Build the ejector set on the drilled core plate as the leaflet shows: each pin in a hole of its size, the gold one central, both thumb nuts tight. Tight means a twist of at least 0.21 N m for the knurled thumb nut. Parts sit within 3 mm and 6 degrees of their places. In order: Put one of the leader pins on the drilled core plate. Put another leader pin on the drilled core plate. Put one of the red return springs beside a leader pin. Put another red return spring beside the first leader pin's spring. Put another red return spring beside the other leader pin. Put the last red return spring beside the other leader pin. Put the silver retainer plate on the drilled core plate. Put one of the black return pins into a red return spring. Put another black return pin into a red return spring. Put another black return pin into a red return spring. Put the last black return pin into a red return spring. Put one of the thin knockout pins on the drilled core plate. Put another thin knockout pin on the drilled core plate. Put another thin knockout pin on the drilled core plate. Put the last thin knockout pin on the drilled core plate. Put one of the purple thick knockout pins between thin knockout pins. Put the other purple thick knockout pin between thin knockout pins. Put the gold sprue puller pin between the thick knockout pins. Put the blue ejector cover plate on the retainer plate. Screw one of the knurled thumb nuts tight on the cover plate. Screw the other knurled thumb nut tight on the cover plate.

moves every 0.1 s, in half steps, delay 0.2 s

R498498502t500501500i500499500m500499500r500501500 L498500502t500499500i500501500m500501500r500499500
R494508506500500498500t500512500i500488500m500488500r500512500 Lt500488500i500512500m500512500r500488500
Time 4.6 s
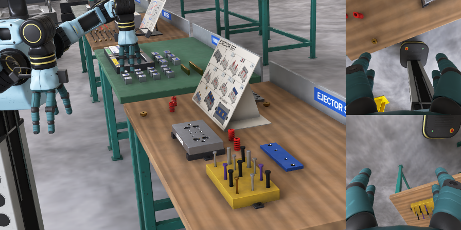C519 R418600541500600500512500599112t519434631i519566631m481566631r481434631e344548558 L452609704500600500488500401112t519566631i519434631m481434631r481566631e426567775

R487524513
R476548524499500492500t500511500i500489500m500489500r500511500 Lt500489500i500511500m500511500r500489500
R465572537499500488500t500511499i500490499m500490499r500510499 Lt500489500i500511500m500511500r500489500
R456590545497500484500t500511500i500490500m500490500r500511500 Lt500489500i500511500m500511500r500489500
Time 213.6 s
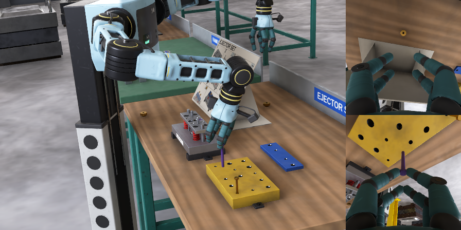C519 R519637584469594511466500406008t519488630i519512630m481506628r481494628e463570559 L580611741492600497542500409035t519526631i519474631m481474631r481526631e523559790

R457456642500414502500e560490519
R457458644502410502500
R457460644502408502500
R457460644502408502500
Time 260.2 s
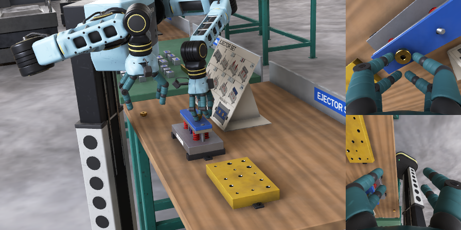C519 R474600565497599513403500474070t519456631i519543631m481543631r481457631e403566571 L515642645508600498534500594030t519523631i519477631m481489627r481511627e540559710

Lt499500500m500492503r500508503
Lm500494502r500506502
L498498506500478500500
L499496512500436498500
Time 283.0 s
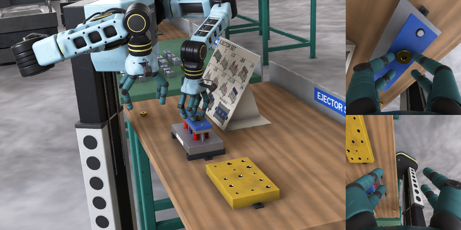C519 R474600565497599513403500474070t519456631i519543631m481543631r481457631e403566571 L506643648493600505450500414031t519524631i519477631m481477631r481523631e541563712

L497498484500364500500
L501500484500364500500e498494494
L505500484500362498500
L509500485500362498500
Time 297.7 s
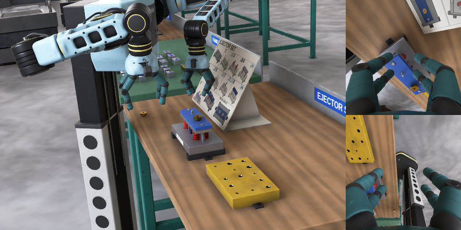C519 R474600565497599513403500474070t519456631i519543631m481543631r481457631e403566571 L514633683499600491598500480036t518526631i519474631m481474631r481526631e544551752

hold
L500500504502496500500
hold
hold
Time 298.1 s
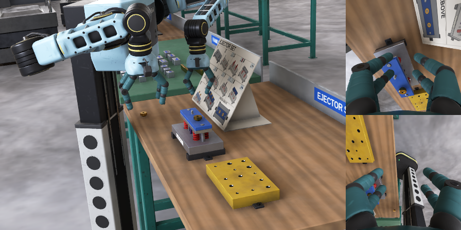C519 R474600565497599513403500474070t519456631i519543631m481543631r481457631e403566571 L514633684499600491599500490036t518526631i519474631m481474631r481526631e544551754

L498498502
B499497502
B496490509
B491479519
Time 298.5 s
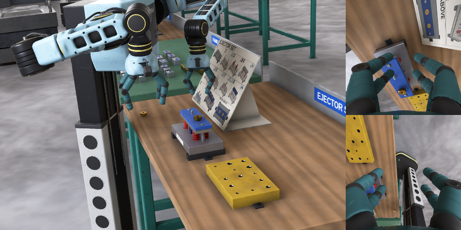C519 R474600565497599513403500474070t519456631i519543631m481543631r481457631e403566571 L514633684499600492600500490036t518526631i519474631m481474631r481526631e544551754

B486467529
B482457537
B479449543
B478443548
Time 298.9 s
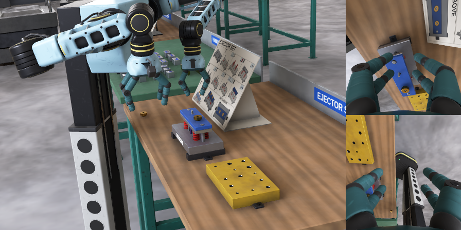C519 R475600556495599513406500465070t519456631i519543631m481543631r481457631e404566558 L504632678500600492600500500036t518526631i519474631m481474631r481526631e530551750

B477440551
B477440551
B477443550
B479447546
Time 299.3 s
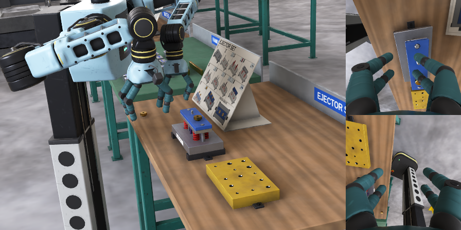C519 R478600541494599512411500454070t519456631i519543631m481543631r481457631e408566531 L491632666501600492599500512036t518526631i519474631m481474631r481526631e505551741

B482454540
B485462532
B489473523
B494485513
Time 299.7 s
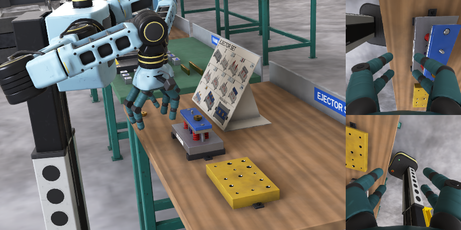C519 R482600529492599512418500443070t519456631i519543631m481543631r481457631e414566511 L480632654502600492597500524036t518526631i519474631m481474631r481526631e485551731

hold
hold
hold
hold
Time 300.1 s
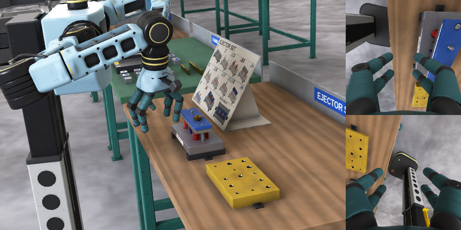C519 R483600527492599511419500442070t519456631i519543631m481543631r481457631e416566507 L479632653502600492596500526036t518526631i519474631m481474631r481526631e481551729

hold
hold
hold
hold
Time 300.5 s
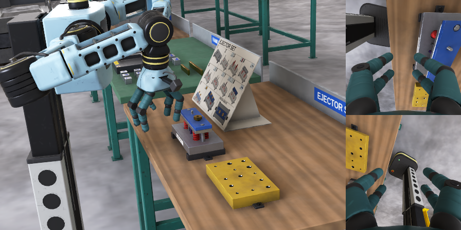C519 R483600527492599511419500442070t519456631i519543631m481543631r481457631e415566507 L479632652502600492596500526036t519526631i519474631m481474631r481526631e482551728

hold
hold
hold
L504504522
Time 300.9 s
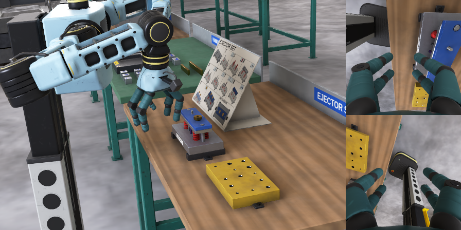C519 R483600527492599511419500442070t519456631i519543631m481543631r481457631e415566507 L479632653502600492596500526036t519526631i519474631m481474631r481526631e482551728

L510510551
L521520592
L529526621
L533532641
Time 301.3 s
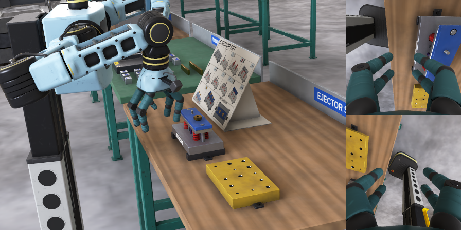C519 R483600527492599512419500442070t519456631i519543631m481543631r481457631e415566507 L481634659502600492596500526036t518526631i519474631m481474631r481526631e477552735

L535534650e364544602
L527536656e348554591
L514538658e344554571
L489540657e333550551
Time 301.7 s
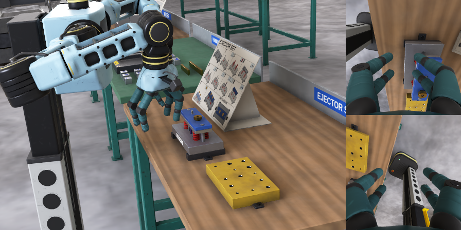C519 R483600527492599511419500442070t519456631i519543631m481543631r481457631e415566507 L487639682502600491597500526036t519526631i519474631m481474631r481526631e456558752

L462540656e326542532
L434538645502502501500e316534517
L414538637e312526493
L397538628
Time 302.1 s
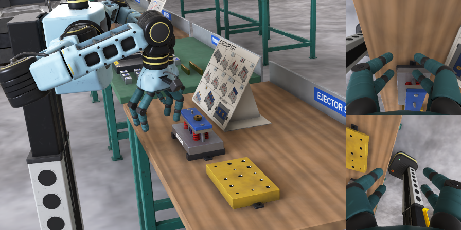C519 R483600527492599511419500442070t519456631i519543631m481543631r481457631e415566507 L482646709502600491597500526036t519526631i519474631m481474631r481526631e427566759

L392540620
L390548611
L397554601
L423558577e436490469
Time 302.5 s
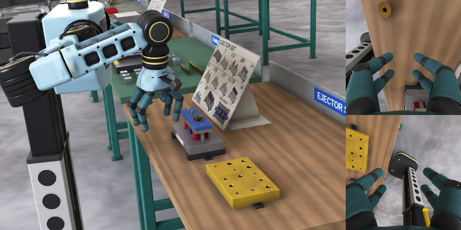C519 R483600527492599511419500442070t519456631i519543631m481543631r481457631e415566507 L467652727502600491597500525036t518526631i519474631m481474631r481526631e399567754

L450554550e477494487
L476538526e500494500
hold
L497506503
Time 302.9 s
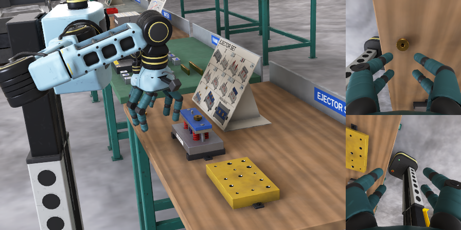C519 R483600527492599511419500442070t519456631i519543631m481543631r481457631e415566507 L457661737502600491597500525036t518526631i519474631m481474631r481526631e392566750

L498502499
hold
hold
L501508502
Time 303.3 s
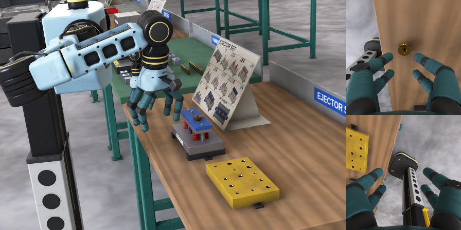C519 R483600527492599511419500442070t519456631i519543631m481543631r481457631e415566507 L456662737502600492597500525036t518526631i519474631m481474631r481526631e392565751

L501516504e516496509
L501528504e530488517
L501534502e538488520
L499534502e539492518
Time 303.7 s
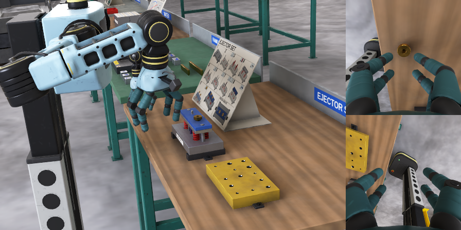C519 R483600527492599511419500442070t519456631i519543631m481543631r481457631e415566507 L456664738502600492597500525036t518526631i519474631m481474631r481526631e394565752

L500528500e535494517
hold
L500508500
L500502500
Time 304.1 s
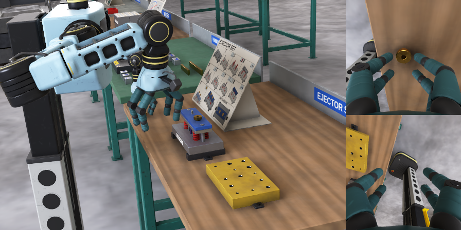C519 R483600527492599511419500442070t519456631i519543631m481543631r481457631e415566507 L456669738502600492597500525036t519526631i519474631m481474631r481526631e400563754

Lt500496500i500506500m500505500r500495500
hold
Lt500496500i500506500r500495500
Lt500499500i500502499m500501500r500498499
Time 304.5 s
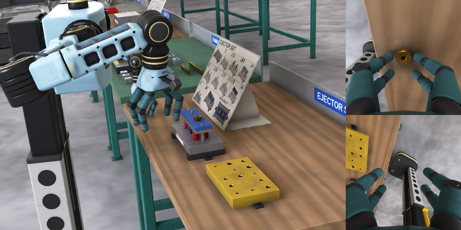C519 R483600527492599511419500442070t519456631i519543631m481543631r481457631e415566507 L456669738502600492597500525028t518523631i519478631m481478631r481522631e400563755

Lt500496499i500507498m500506499r500493498
Lt500492498i500513496m500512497r500488496
Lt500489497i500517494m500516495r500484495
hold
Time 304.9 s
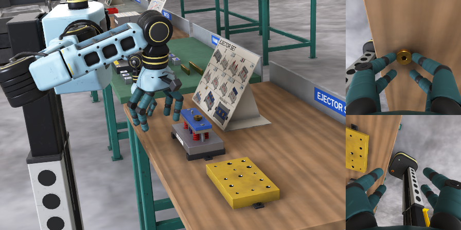C519 R483600527492599511419500442070t519456631i519543631m481543631r481457631e415566507 L456670738502600492597500525023t518521630i519482631m481485629r481514629e400563755

Lt500489497i500517494m500508497r500492497
hold
Lt500491497i500514495m500501500r500499500
Lt500494499i500509498m500496502r500504502
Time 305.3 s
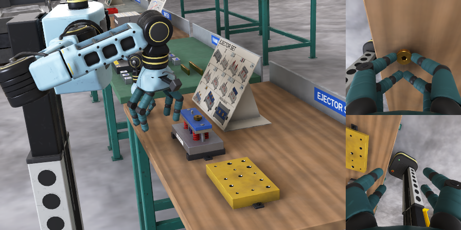C519 R483600527492599511419500442070t519456631i519543631m481543631r481457631e415566507 L456670738502600492597500525021t518520630i519482631m481493627r481506626e400563755

Lt500495499i500508498m500495502r500505502
hold
hold
Lt500495499
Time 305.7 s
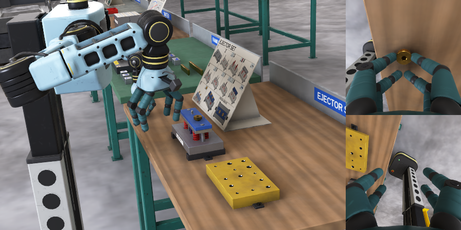C519 R483600527492599511419500442070t519456631i519543631m481543631r481457631e415566507 L456669738502600492597500525023t518520631i519481631m481488629r481511628e400563755

hold
L501500498
hold
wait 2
L504480493500496500500
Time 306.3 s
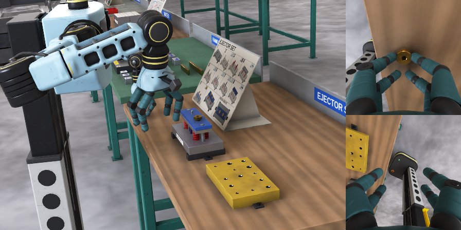C519 R483600527492599511419500442070t519456631i519543631m481543631r481457631e415566507 L457669738502600492597500525023t518520631i519481631m481488629r481511628e401563755

L512456481500490500500
L533434451500478500500
L557422419500466500500i500509497
L578422392500454500500t500493497i500511496m500502499r500498499
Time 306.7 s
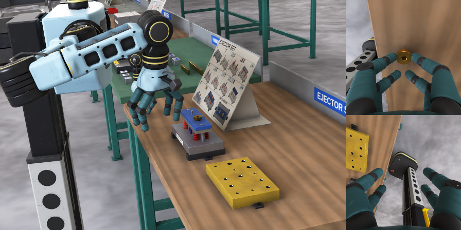C519 R483600527492599511419500442070t519456631i519543631m481543631r481457631e416566507 L458664735502600492595500530023t518520631i519481631m481488629r481511628e399562754

L591426377500444500500t500492498i500513496m500504499r500496499
L594434371500438500500t500491497i500514495m500505498r500495498
L595438370500432500500t500491497i500516494m500506498r500494498
L595438370498430499500t500489496i500517493m500505497r500495497
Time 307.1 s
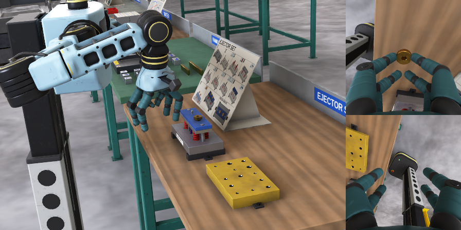C519 R483600527492599511419500442070t519456631i519543631m481543631r481457631e415566507 L474651714505600494580500560022t518520631i519482631m481492628r481507627e412565758

L595438368499428498500m500504498r500496498e691494488
L593438369499428498500t500490497e694482464
L592440371501430498500r500497499
L592440371498432499500
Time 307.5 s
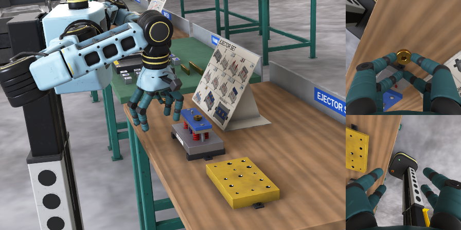C519 R483600527492599511419500442070t519456631i519543631m481543631r481457631e415566507 L488642695507600496555500584021t518519630i519482631m481493627r481506626e442565757

L589442370498438499500
L582448376498446499500
L573460388499456498500
L552484417499470498500
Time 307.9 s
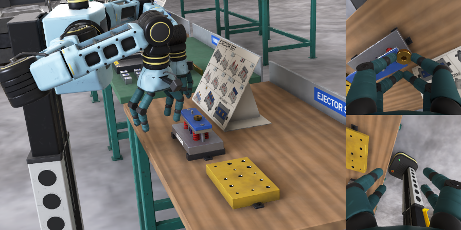C519 R484600527492599511419500442070t519456631i519543631m481543631r481457631e415566507 L503633674507600499522499598021t518519631i519482631m481493627r481506627e469562744

L532504449497482497500e544500450
L515512477
L506510495
L499504502498498499500
